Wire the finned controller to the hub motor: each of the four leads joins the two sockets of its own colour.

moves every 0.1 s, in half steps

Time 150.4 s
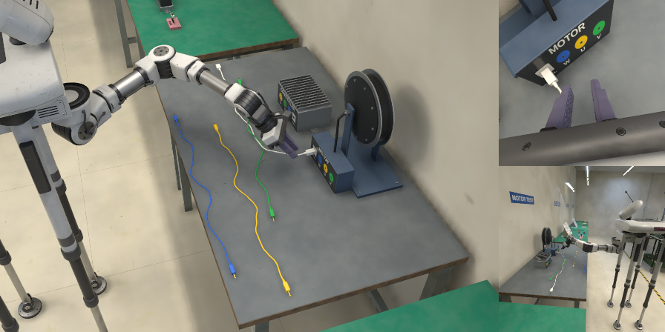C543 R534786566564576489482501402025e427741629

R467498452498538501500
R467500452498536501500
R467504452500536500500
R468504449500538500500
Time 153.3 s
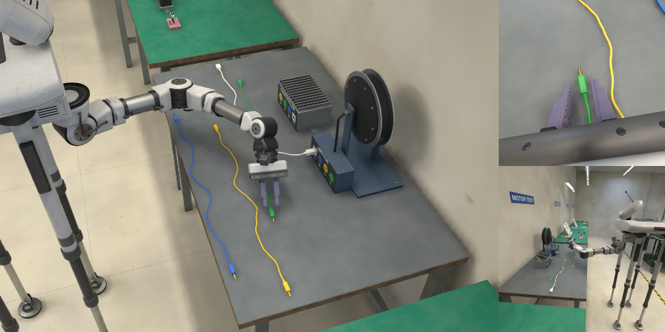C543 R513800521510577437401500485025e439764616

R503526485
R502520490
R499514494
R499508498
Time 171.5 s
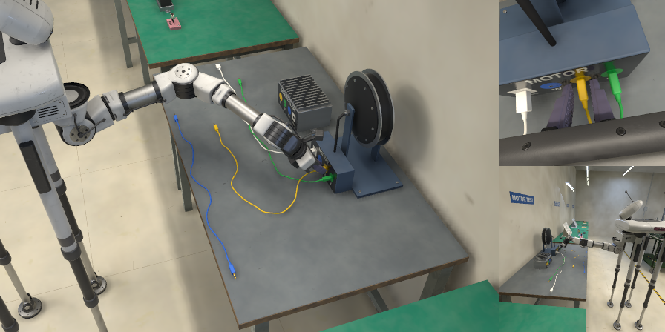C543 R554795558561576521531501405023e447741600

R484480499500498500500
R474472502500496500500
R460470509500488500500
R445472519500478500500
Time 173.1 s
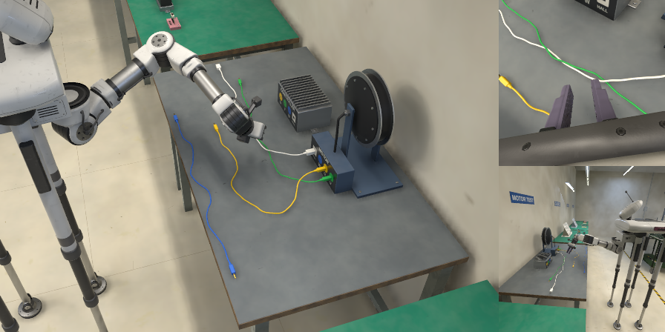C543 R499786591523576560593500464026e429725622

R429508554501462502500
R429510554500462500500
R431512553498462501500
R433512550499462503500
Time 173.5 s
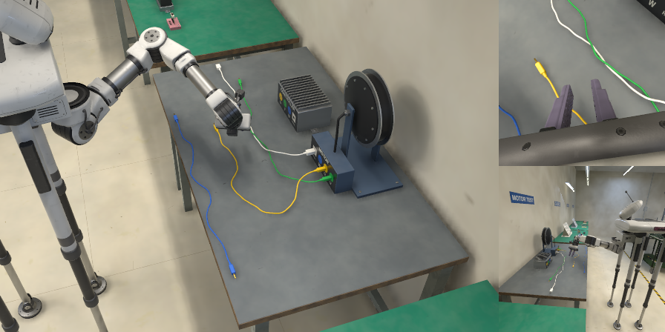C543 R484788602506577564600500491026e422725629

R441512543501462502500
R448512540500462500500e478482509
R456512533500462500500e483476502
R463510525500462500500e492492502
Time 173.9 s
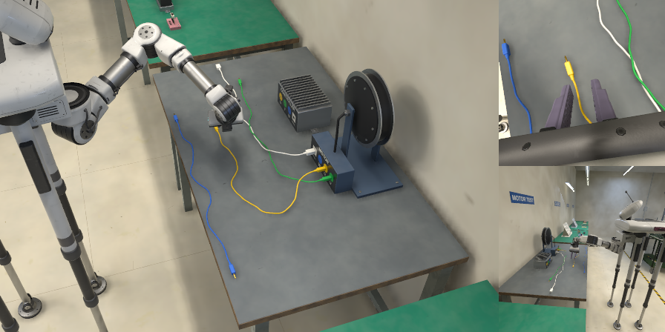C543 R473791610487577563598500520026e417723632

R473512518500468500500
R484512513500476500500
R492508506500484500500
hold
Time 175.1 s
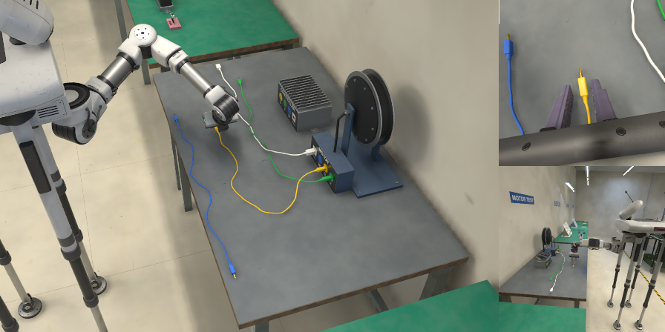C543 R466802622479577561595500532026e411727637

R496528513
R499518507
R499508503
hold
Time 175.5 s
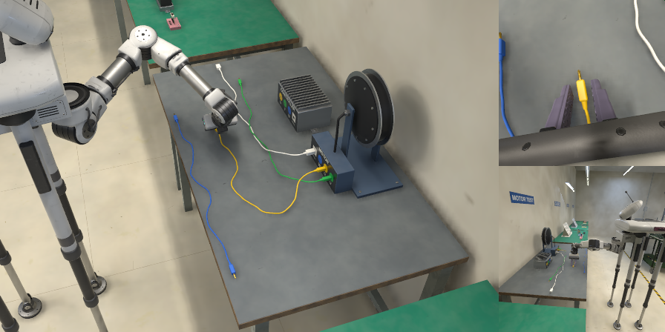C543 R466805623480577561595500531026e410729638

hold
R500500500500500500473
hold
hold
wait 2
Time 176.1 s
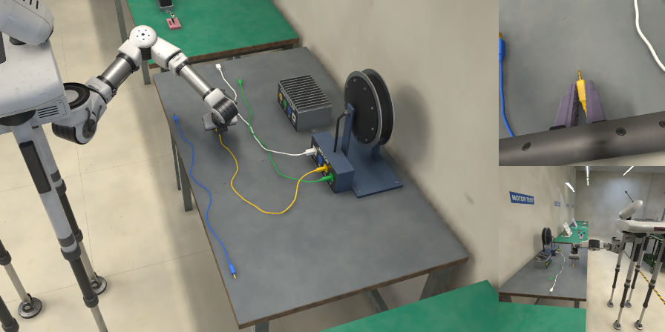C543 R466805623480577561595500531011e410729638

hold
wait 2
R500494500500504500500
R502488499500508500500
R505478502500516500500
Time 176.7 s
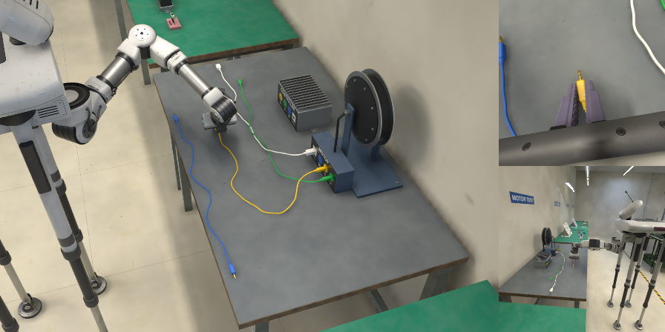C543 R466804623482577561596500529010e410728638

R509470504500526500500
R513462509500532500500
R519456515502534499500
R530456523500536500500
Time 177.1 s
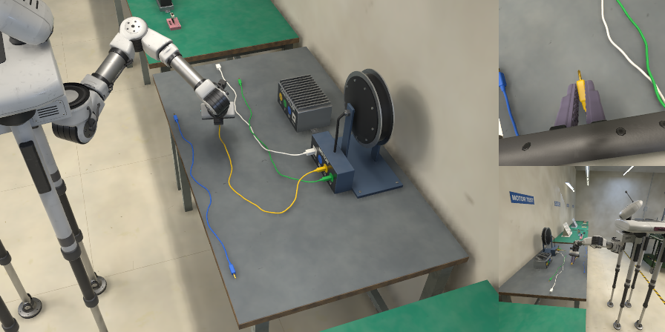C543 R470795626498577564600500503010e404721639

R539460532500538500500e465496515
R546468537500538500500e467518523
R550476542500536500500e471518519
R553480543500536500500e473532522
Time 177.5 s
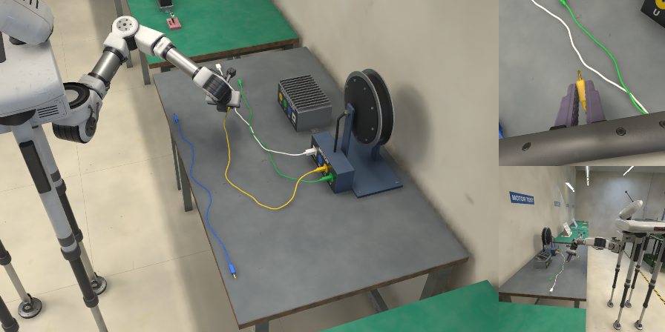C543 R480788634515577562597501476010e397722643

R555486542501538497500e473536522
R556492544501538497500e477524516
R555494542500536500500
R556498539500536500500
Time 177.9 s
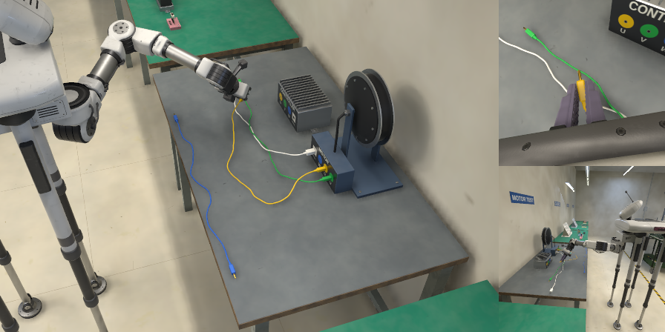C543 R490786642529577557589501453010e392728646

R557504538499538498500
R555508537499538498500
R552512532500536500500
R548516525502536499500
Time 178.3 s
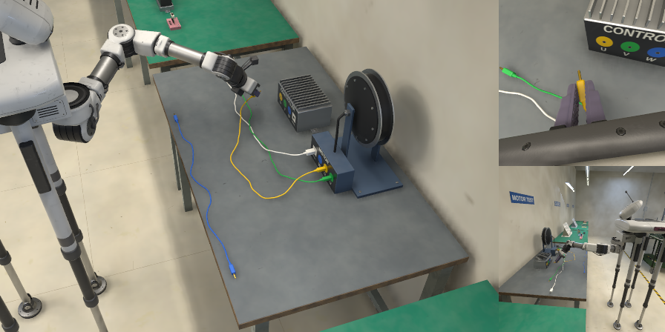C543 R504788651545577545570501429010e391733648

R545518518501538497500
R536520513499538498500
R529520508500536500500
R524520503500536500500
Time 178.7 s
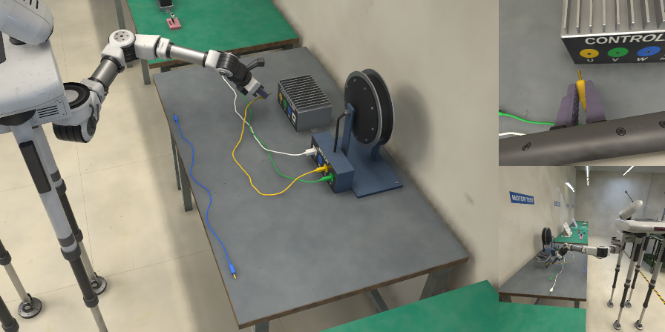C543 R511792653556577531548500412010e390739650

R519518502500534500500
R512512501500528500500
R506508499500520500500
R504504498
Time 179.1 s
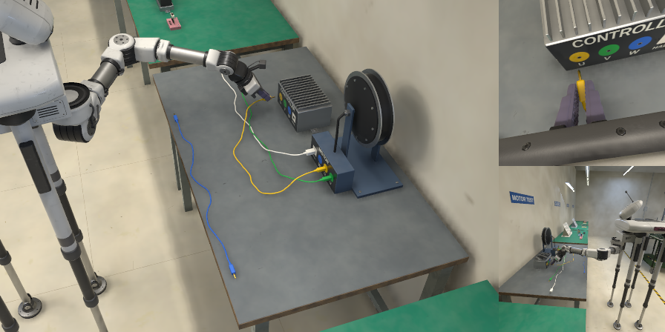C543 R513795653561577520531500405010e388743651

hold
hold
hold
R509502500
R518502500502500499500
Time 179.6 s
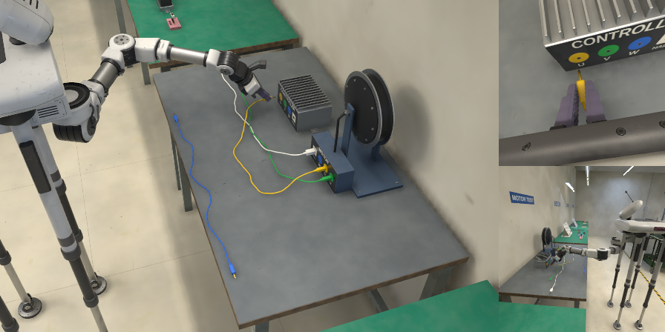C543 R514795653561577520531500405010e389743651

R521502501
R520502503
R515500503
R513500503
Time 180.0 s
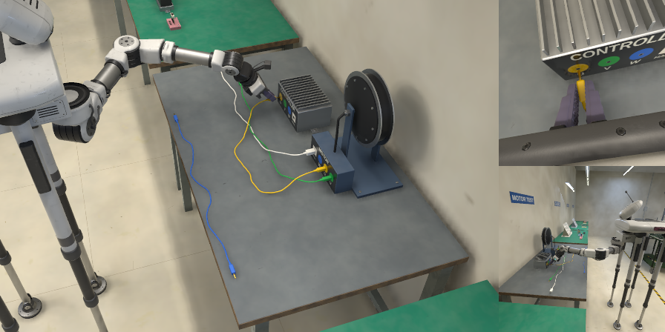C543 R518796654561576520531501405010e393744650

R512500505
R513500504
R515500503
R516500505
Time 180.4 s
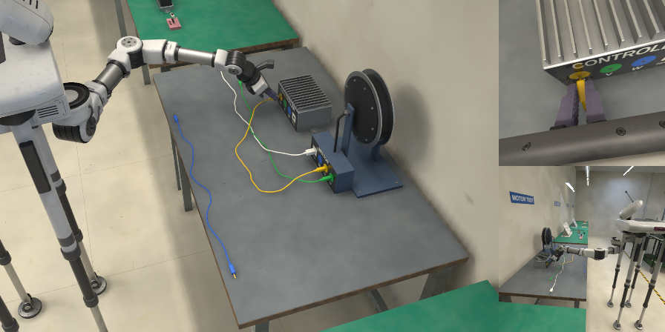C543 R521795655561576521531501405010e395744649

R516500505
R519500506
R522500507501500497500
R522502507
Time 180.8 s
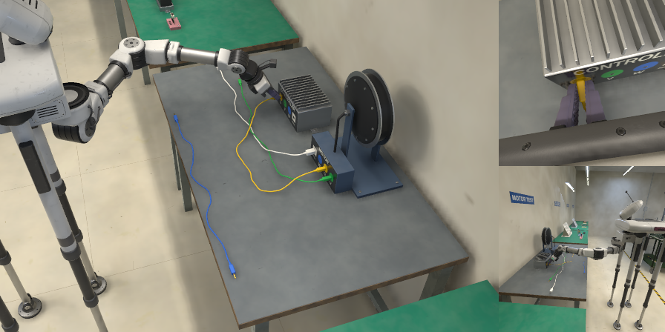C543 R522795655560577520531501405010e398745648

R522502509
R522502507
R513502504
R505502502
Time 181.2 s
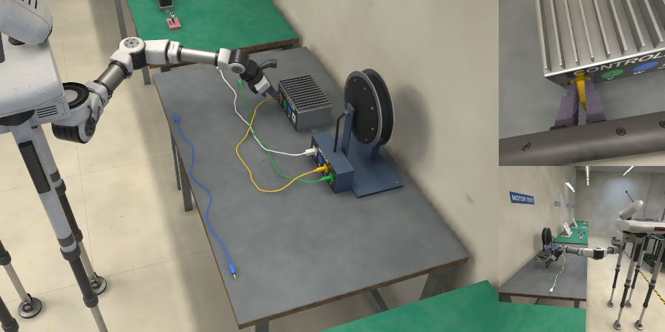C543 R522795655560577520531501405010e398745648

R502502499
R500500500
hold
hold
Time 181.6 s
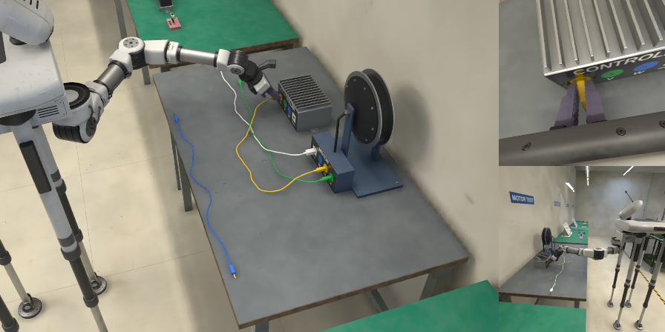C543 R522795655561576521531501405010e397745649

R500500500499502498513
hold
hold
R499500498
hold
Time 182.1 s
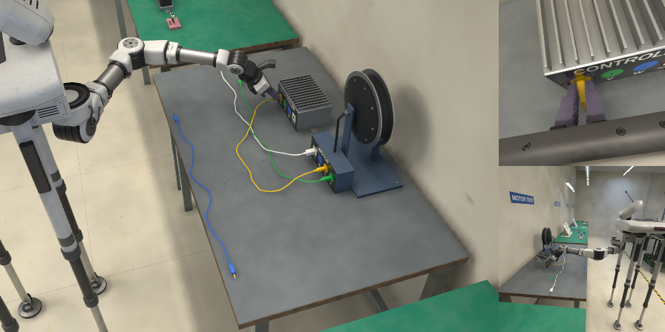C543 R522795655562576520530500405010e396745649

hold
hold
R500500500
hold
hold
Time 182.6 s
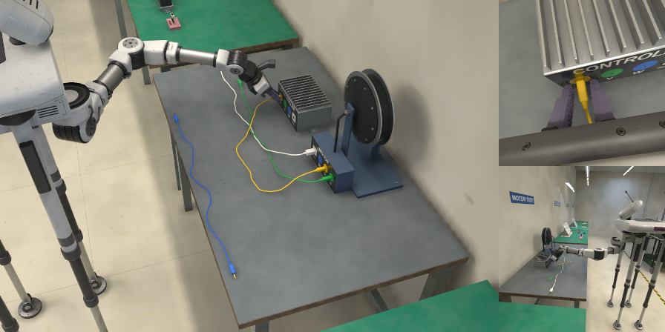C543 R522795655562576520530500405023e396745649

R499498498
R497494499
R493490499500498500500
R490486498500496500500
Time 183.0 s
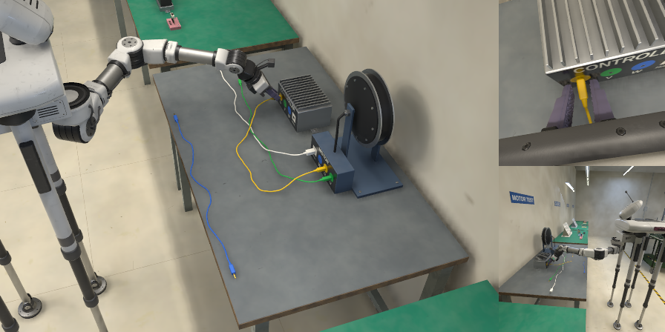C543 R521794655562576520531500405023e396744649

R487482500500488500500
R481478503500478500500
R474476506500470500503
R469474509500466500500
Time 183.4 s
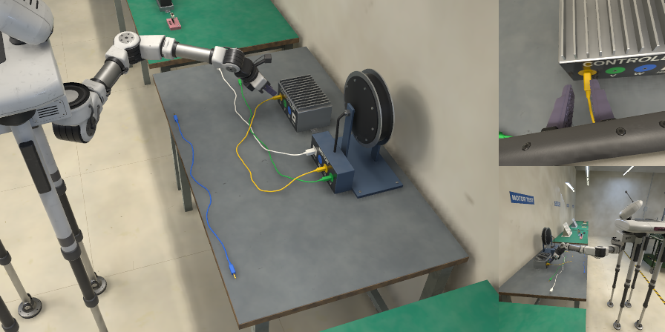C543 R517789656557576531547500412023e394740649

R462478517501464502500e491464496
R457482526501462502500e491466496
R456488533500462500500
R456494538498464501500
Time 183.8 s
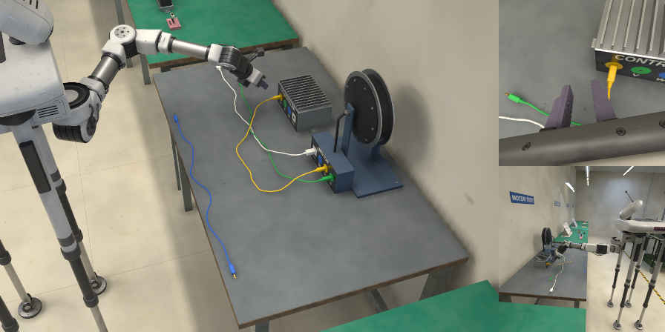C543 R507785662547576546570500428026e392733648

R458500541498464501500
R459504543500464500500
R464508543500464500500
R467508541500462500500
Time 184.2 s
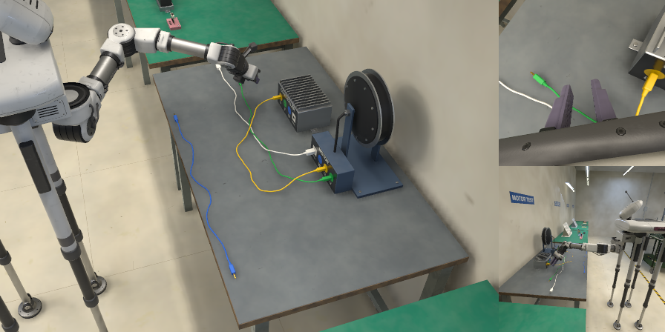C543 R499786671533576556587500450026e391732648

R471510540501462502500
R473512536501464502500
R476512532500464500500
R479512529500464500500
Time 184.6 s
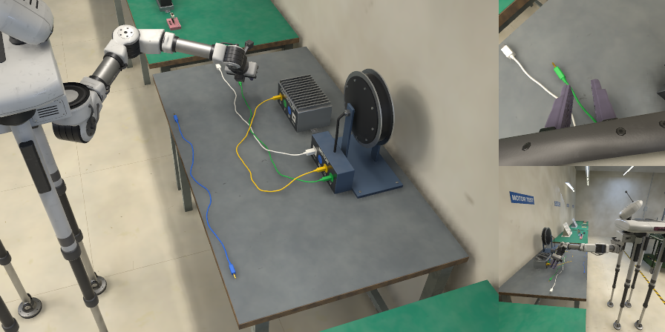C543 R493789679516576563597500476026e394733647

R481514525500462500500
R483514520500462500500
R486512516500464500500
R490510512500466500500
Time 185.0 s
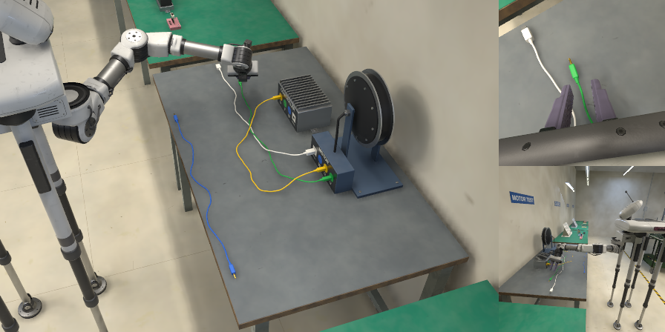C543 R490792683498577564600500503026e401735645

R492508506500468500500
R493508504500476500500
R496504502500486500500
hold
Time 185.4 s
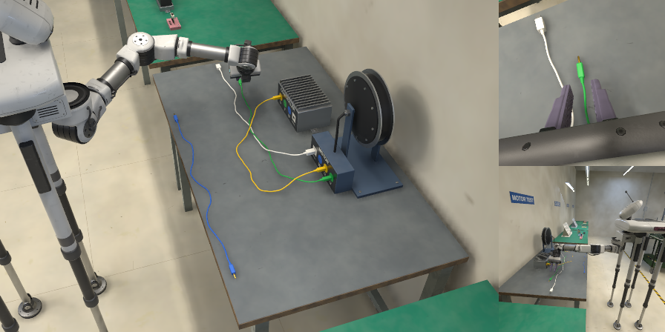C543 R489793683488577563598500519026e406737643

hold
hold
R497508515
R494516528500502500500
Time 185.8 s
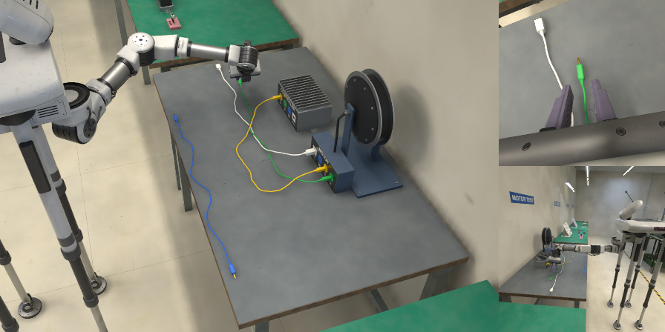C543 R488794685488577563598500518026e406738643

R490528539
R489536544500504500500
R490540539
R493538526500502500500
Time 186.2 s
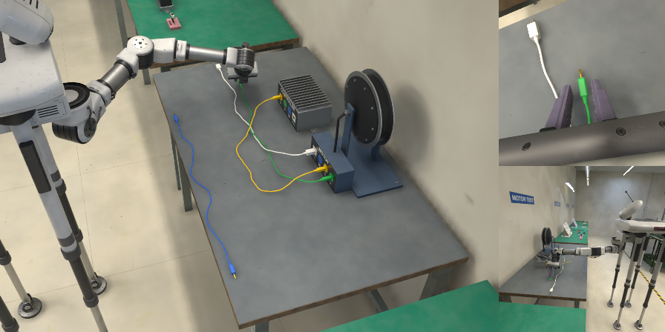C543 R486802694489577563599500516026e404742645

R498528514
R499520507
R499510503
hold
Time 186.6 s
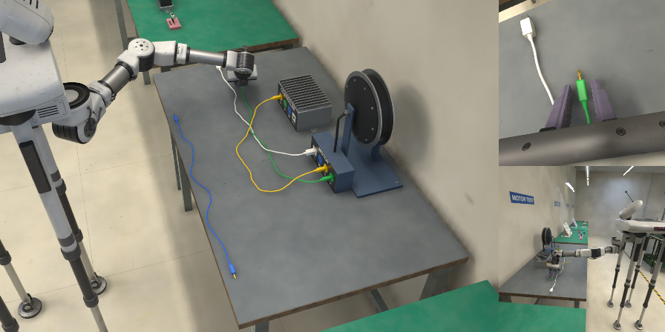C543 R486805695489577563599500516026e404744645

hold
R500498500500500500473
hold
hold
hold
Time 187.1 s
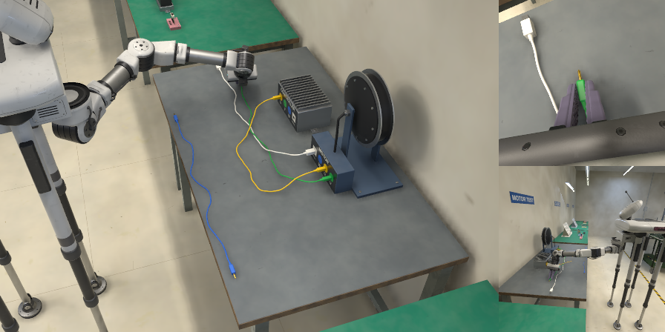C543 R486805695489577563599500516011e404744645

hold
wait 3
R500492500500504500500
R502482499500508500500
R506466495500518500500
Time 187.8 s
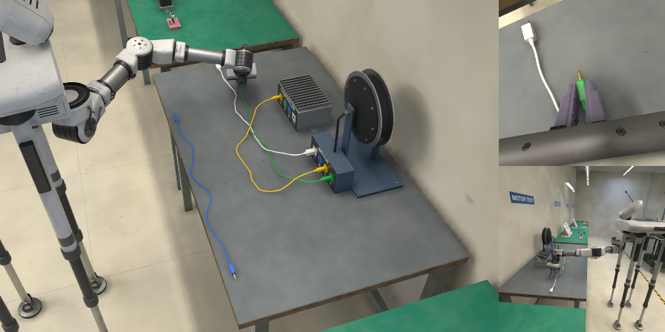C543 R486803695491577564599500513010e403743646

R511456486500530500500
R514452470500536500500
R521452453500538500500
R527460437500538500500
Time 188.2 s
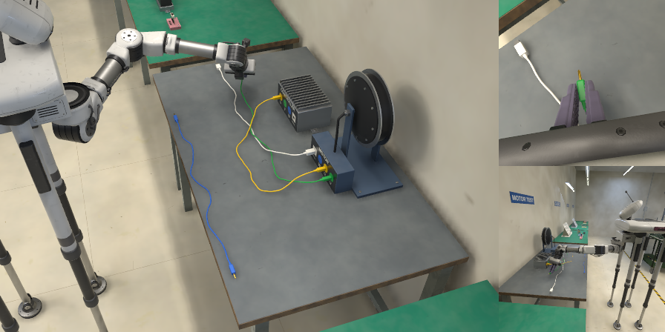C543 R490792687510576564599500485010e396736647

R529468429500538500500
R531476424498540501500
R532482421498540501500
R534488418500540500500
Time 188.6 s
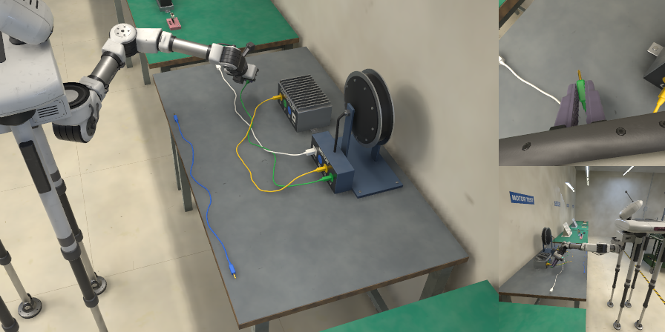C543 R497787670528577558590501456010e392732648

R537492418499540498500
R538498420498540501500
R541502421498538501500e509496495
R545508426500538500500
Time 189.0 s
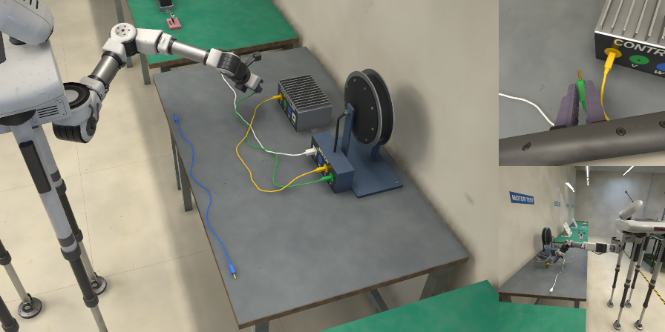C543 R505787653543577547573500432010e393731647

R547514434500540500500
R544520451499540498500
R542524468499540498500
R536528482500538500500
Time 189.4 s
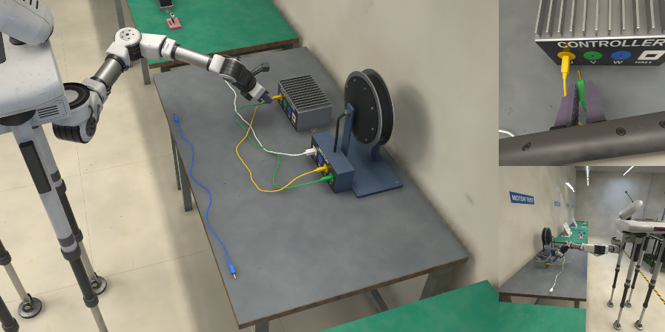C543 R515791643556577532550500413010e396735647

R529526492500536500500
R519520497499530498500
R511512499499522498500
R504506500500512500500
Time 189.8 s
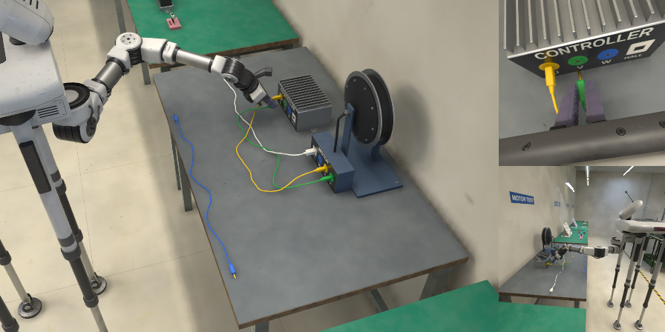C543 R519795643561576521533500405010e395740648

hold
hold
hold
R510500502
R518500504502500499500
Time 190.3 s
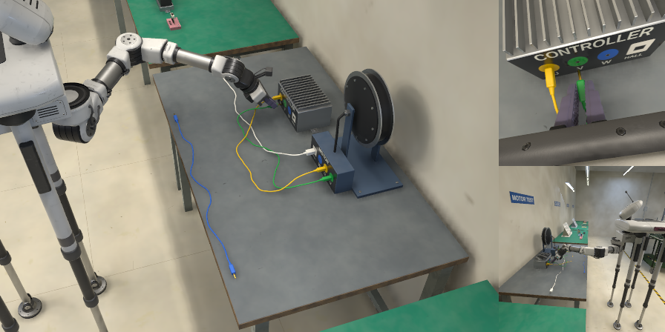C543 R519795643561577520531500405010e396741648

R518502504
R513500504
R513500504
R515500503
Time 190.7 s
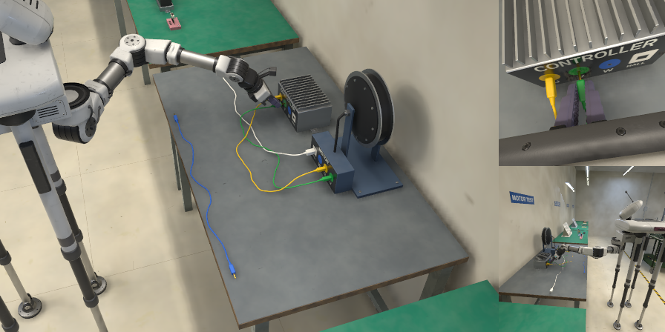C543 R523795644561576521531501405010e399742647

R516500505
R516500505
R516500505
R519502506501500497500
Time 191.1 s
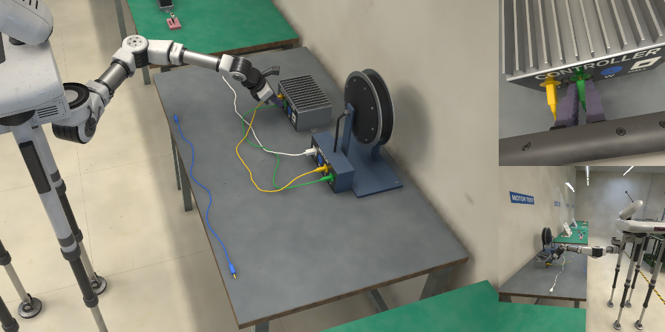C543 R525795645561577520531501405010e401742646

R522502507
R522500507
hold
hold
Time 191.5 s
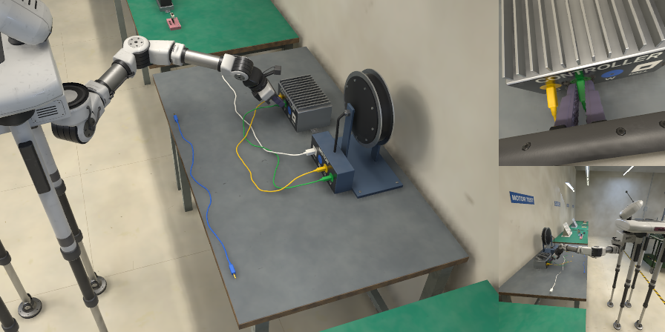C543 R526795645560577520531501405010e402742646

R512502505
R504502503
R500502500
R499500498
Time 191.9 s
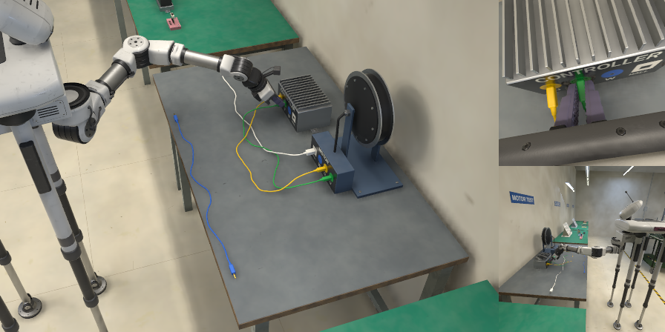C543 R526795645561576521531501405010e401742646

hold
hold
R499500498500500500513
hold
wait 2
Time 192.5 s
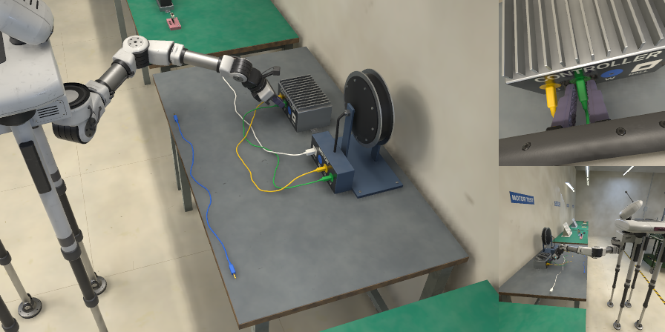C543 R526796645562576521531501405023e401742646

hold
hold
R498496501
R493488499
R486480498
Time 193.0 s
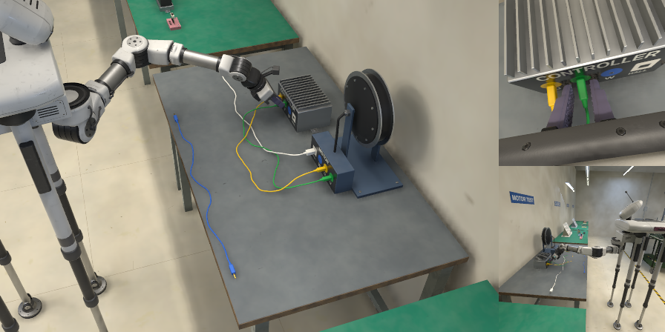C543 R525794645562576521531501405023e400742647

R477472503500496500500
R463470516500488500500
R450470530500476500500
R443476547498466501507
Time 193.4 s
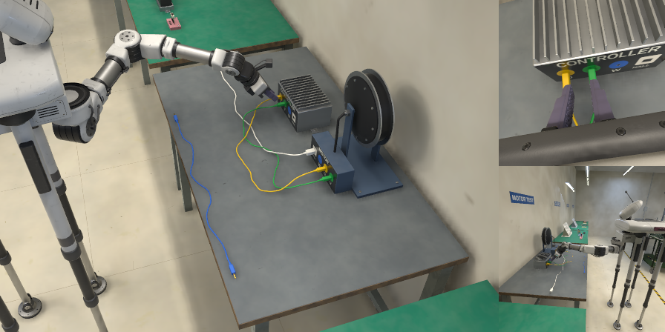C543 R517788648560576527540501408023e394737648

R441484557498462501500
R441490566500462500500e468474503
R442494567500462500500
R444496571500460500500
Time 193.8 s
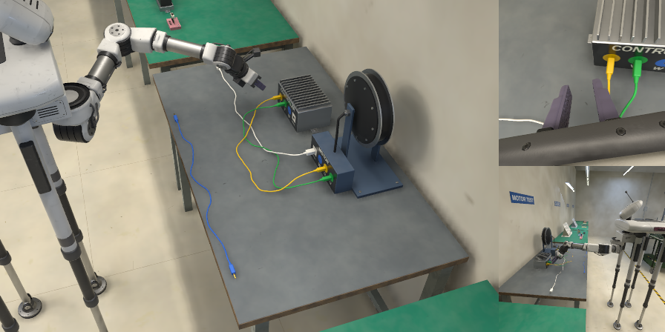C543 R504785661550576542564500423030e387732649

R446502570501460502500
R447504572501460502500
R447504572500462500500
R447504572500462500500
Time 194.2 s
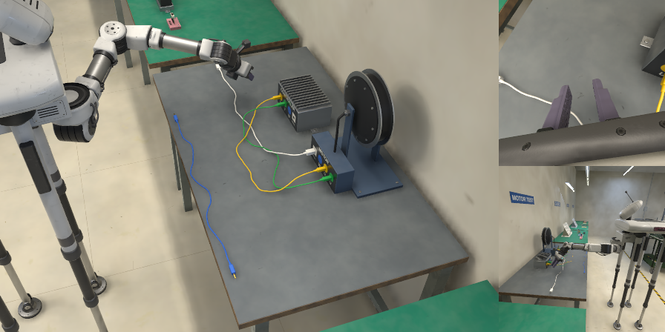C543 R494786675537576553582500442030e383731650

R448506571498460501500
R450508570498460501500
R450510570500462500500
R450510570500462500500
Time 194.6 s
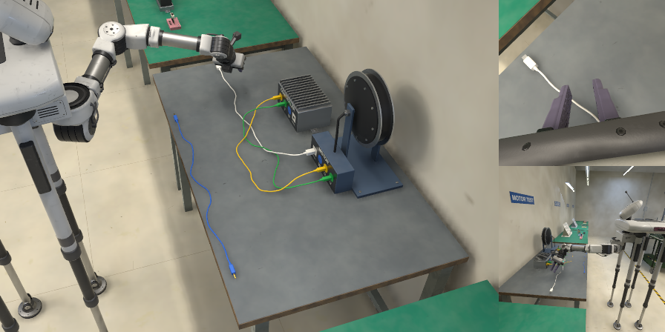C543 R482788692518577562596500472030e382731650

R453512566500460500500
R458512559501460502500
R464512549501462502500
R469512540500462500500
